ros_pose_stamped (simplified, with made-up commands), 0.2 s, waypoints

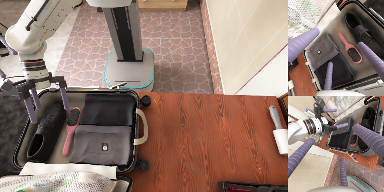R 596 -274 1033, 63 72 -29, 73 -68 -10, 116. L 764 -130 975, 66 2 -75, -35 -87 -33, 116. Camera 943 268 1488, -45 -7 -89, -6 100 -5
right_pose: {position: {x: 0.5965, y: -0.2737, z: 1.0332}, orientation: {x: -0.746, y: -0.294, z: -0.532, w: 0.274}}
right_gripper: {position: 0.1160}
left_pose: {position: {x: 0.7637, y: -0.1303, z: 0.9749}, orientation: {x: -0.906, y: 0.231, z: -0.342, w: 0.097}}
left_gripper: {position: 0.1158}

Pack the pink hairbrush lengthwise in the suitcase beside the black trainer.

right_pose: {position: {x: 0.5969, y: -0.2736, z: 1.0329}, orientation: {x: -0.746, y: -0.294, z: -0.531, w: 0.273}}
left_pose: {position: {x: 0.7599, y: -0.1300, z: 0.9842}, orientation: {x: -0.907, y: 0.231, z: -0.340, w: 0.096}}
left_gripper: {position: 0.1160}
